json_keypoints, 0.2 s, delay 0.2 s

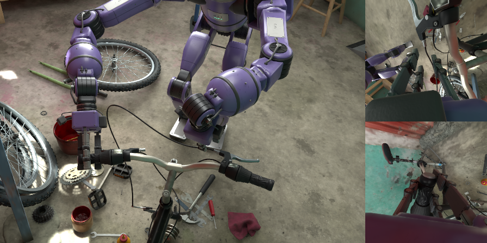R 886 -199 644, 72 36 -59, -58 -15 -80, 29. L 714 131 715, -42 9 -90, 90 -9 -42, 30. Camera 1585 236 1664, -69 -15 -71, -31 95 10
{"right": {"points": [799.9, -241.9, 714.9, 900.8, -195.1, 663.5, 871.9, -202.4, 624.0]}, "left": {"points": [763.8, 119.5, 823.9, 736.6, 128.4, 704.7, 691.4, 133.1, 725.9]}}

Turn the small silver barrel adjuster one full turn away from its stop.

{"right": {"points": [798.6, -241.8, 715.3, 891.2, -197.0, 652.8, 879.7, -200.0, 636.7]}, "left": {"points": [759.8, 122.9, 813.8, 732.7, 131.9, 694.6, 687.5, 136.5, 715.7]}}
